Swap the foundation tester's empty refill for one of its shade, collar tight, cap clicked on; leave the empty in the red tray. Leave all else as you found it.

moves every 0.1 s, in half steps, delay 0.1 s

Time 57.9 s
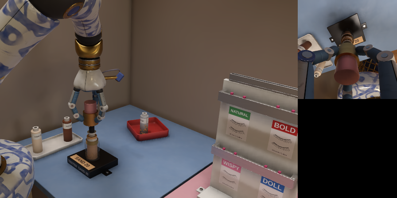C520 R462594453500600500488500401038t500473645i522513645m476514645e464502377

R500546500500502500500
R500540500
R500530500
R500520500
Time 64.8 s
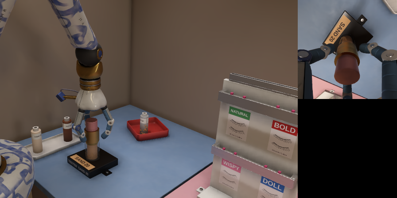C520 R462608454500600500549500587055t500465646i530517646m469517647e439484405

R500500500498392500500
R500500500500394500500e528512475
R500500498500394500500
R500500498500392500500
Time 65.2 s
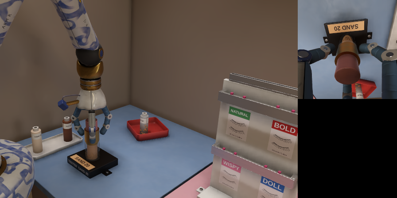C520 R462608454500600500472500596055t500465646i530517646m469517647e444486401

R500500500500392500500
R500500500500394500500e536520473
R500500500500394500500
R500500500500392500500
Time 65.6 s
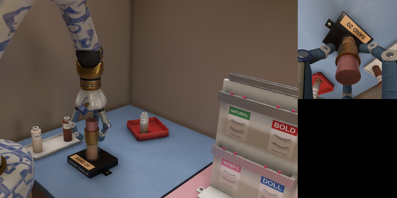C520 R462608453500600500417500556055t500465646i530517646m469517647e451489395

R498500500500392498500e536530472
R498500500500394498500
R500500500500394500500
R500500500498392500500
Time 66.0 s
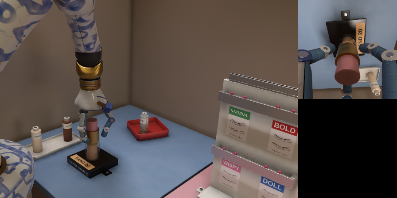C520 R462608454500600500404500471055t500465646i530517646m469517647e459495389

R500502498500392500500
R500502498500396500500t500502500i498499500m503499500
R500500500500410500500t500508500i493497500m504498500e531538480
R500500500500428500500t500507500i492496500m504498500
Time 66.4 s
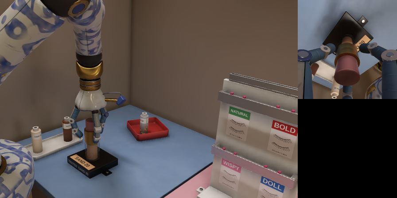C520 R462608453500600500453500412054t500465646i530517646m470517647e466503384

R500500500500458500500i497498500m504497500
R500500500500484500500t500499500i497498500m504497500
Ri501500500m504498500
Rt500507498i493495498m507496498
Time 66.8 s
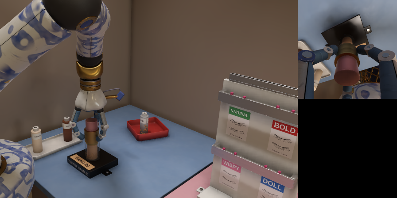C520 R462608454500600500486500401043t500470647i525515646m474515647e469507382

R500500500500506500500t500520493i478487489m522488489
R500500500500530500500t500530486i466480478m534481477
R500500500500558500500t500531484i464479475m536479474
R500498500500582500500t500529485i466480477m534480477
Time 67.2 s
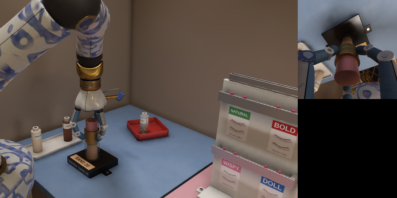C520 R462608454500600500478500403038t500473646i523514646m477514646e469506382

R500498500500598500500t500527486i467480478m532481479
R500498500500606500500t500526487i468481479
R500498500500608500500e468466524
R500498500500608500500m531481480
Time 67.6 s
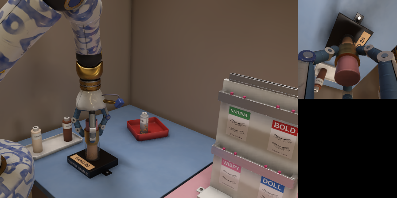C520 R462608454500600500428500431038t500473646i523514646m477514646e462499387

R500498500500608500500
R500498500500608500500
R500498500502608500500
R500498500502608500500
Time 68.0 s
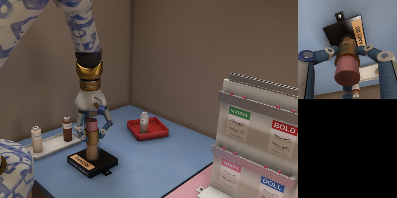C520 R462608453500600500401500513038t500473646i523514646m477514646e455492393

R500496500500608500500e470482524
R502496502500608500500
R502498502502606500500
R500496502502606500500
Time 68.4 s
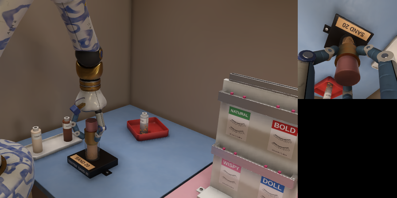C520 R462608453500600500440500580038t500473646i523514646m477514646e448488398

R502496502500608500500
R502496502500608500500
R502496500502608500500
R502496500502606500500
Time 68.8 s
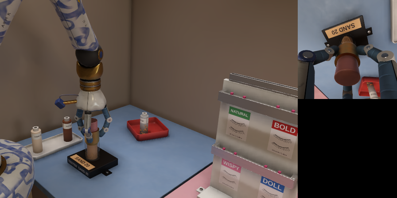C520 R462608453500600499505501600038t500473646i523514646m477514646e442485404

R502496502500606500500e482494513
R502496502500608500500
R502496500500608500500
R502496500500608498500
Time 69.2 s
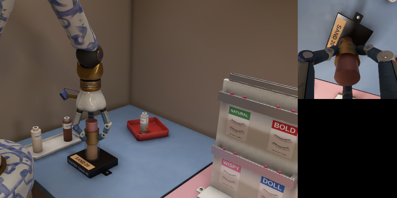C520 R462609453499600500581501559038t500473646i523514646m477513646e438484407

R502496502500608498500
R500496502502608500500
R502496500502606500500
R502496500500606500500
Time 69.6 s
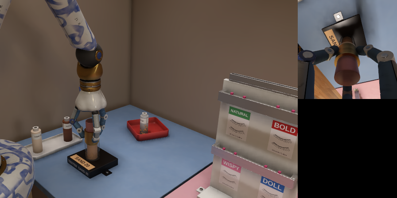C520 R462609453500600500600500493038t500473646i523514646m477513646e434483411

R500496502500608500500e488498510
R502496500500608500500
R502496500500608500500
R500496502500608500500
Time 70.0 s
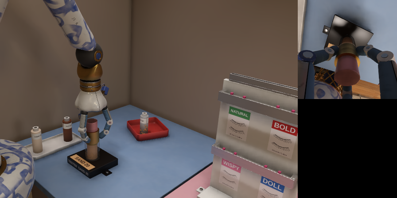C520 R462609453500600500558500418038t500473646i522514646m476513646e431482413

R500496502500604500500t500520491i475485486m525486487
R500496502500592500500t500507498i491494497m509495497
R500496502500574500500t500499500i500499500m500499500
R502496500500542500500t500498500i501500500m499500500
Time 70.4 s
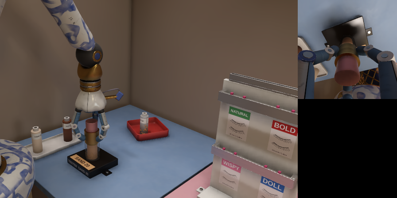C520 R462609453500600500487500401039t500473646i523515646m476514646e428482416

R500498500500514500500t500498499i501500499m499499499
Rt500498500i501500499m499499499
Rt500495500i505502499m496501499
Rt500495501i506503500m495502500
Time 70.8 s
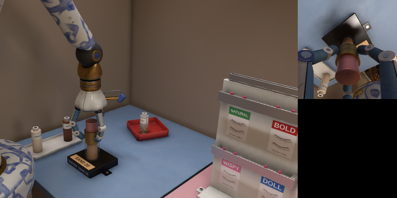C520 R462609454500600500468500405044t500471646i525516646m474515646e427482417

hold
Rt500498501i503501501
R500500498m500501500
Rt500499500
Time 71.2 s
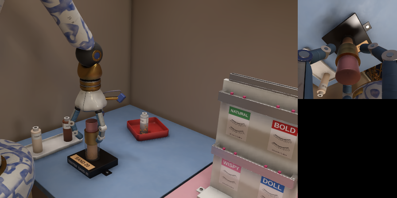C520 R462609454500600500469500405055t500465647i531518647m469517646e427482417

hold
hold
R500500500500472500500
R500500500500440500500
R500498500500416500500e514500485
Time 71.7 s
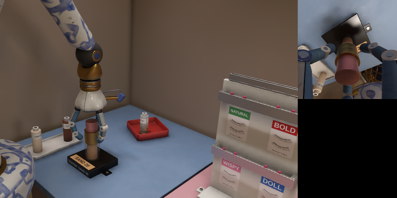C520 R462609453500600500482500402055t500465647i531518647m469518646e427482417

R500498500500402498500
R500500500500394498500
R500500500498392500500
R500500500498394500500
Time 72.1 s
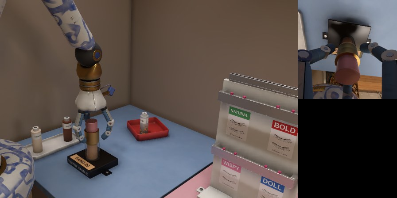C520 R462609453500600500543500410055t500465647i531518647m470518646e430482414

R500500498500394500500e519502482
R500500498500392500500
R500500500500392500500
R500500502500392500500
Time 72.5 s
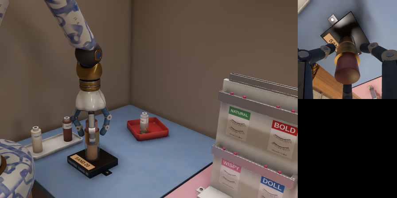C520 R462608453500600500597500477055t500465647i531518647m470518646e433482411

R500500500500394500500
R500500498498394500500
R500500500498392500500
R500500502500392500500e525506479
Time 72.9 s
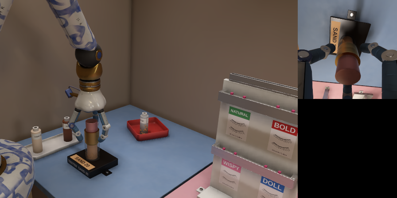C520 R462609453500600500585500553055t500465647i531518647m470518646e436483408

R500500500500392500500
R500500498500394500500
R500500500500394500500
R500500500498392500500
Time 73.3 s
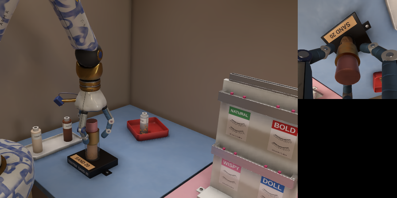C520 R462609453500600500531500595055t500465647i531518647m470518646e441484404

R500500500498392500500e528514475
R500500500500394500500
R500500498500394500500
R500500498500392500500e534516474
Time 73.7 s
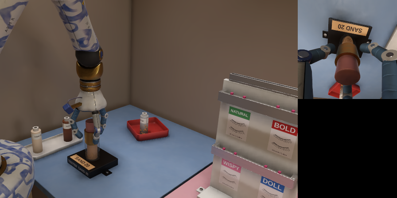C520 R462608453500600500446500584055t500465647i531518647m470518646e446487399

R500500500500392500500
R500500500500394500500
R500500500500394500500e536528472
R500500500500392500500
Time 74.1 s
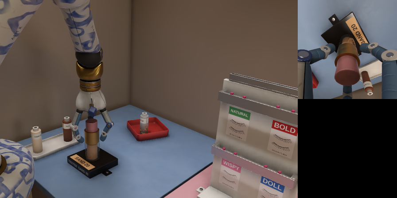C520 R462608453500600500402500520055t500465647i531518647m470518646e454491394

R500500500500392500500
R498500500500394500500
R500500500500394500500e538538473
R500500500500392500500
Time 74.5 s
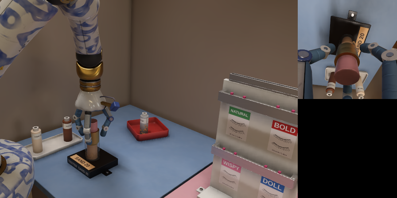C520 R462608453500600500417500444055t500465647i531518647m470518646e461497388

R500502500500396500500t500503500i497498500m502499500
R498502500500408500500t500505500i493496500m507496500
R500500500500426500500t500505500i494497500m508495500
R500500498500458500500t500505500i495497500m504498500
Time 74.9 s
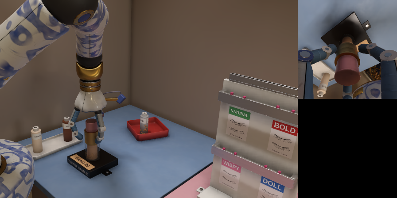C520 R462609453500600500474500403047t500468647i527516647m473516646e468505383

R500500500500486500500t500505500i496497500m503498500
Rt500506498i492495497m507496497
R500500500500500500500t500518493i478487489m523487489
R500500500500504500500t500527486i467481478m534481478
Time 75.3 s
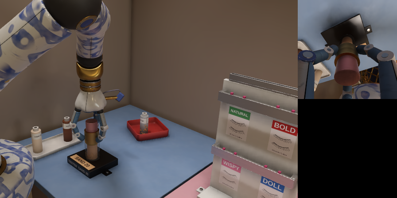C520 R462609453500600500486500401041t500471647i525514647m475514647e469507382

R500498500500530500500t500527486e494494503
R500498500500560500500t500526487
R500498498500588500500i467482479
R500498498500604500500t500526487i466482478m533480478
